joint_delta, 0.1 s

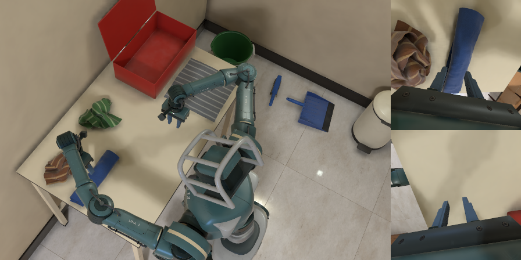R joints 113 66 -104 123 -75 87 -36, 366 -253 89, -2 9 -100, 100 2 -2, 32. L joints 99 11 -101 46 -69 102 -56, 562 117 80, -26 0 -97, -97 0 26, 42. Torso joints 263. Base. Camera -71 557 1758, 18 -44 -88, -87 -50 7

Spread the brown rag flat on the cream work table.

R499500500500499499500500 L538533479580505454536500 B500500500
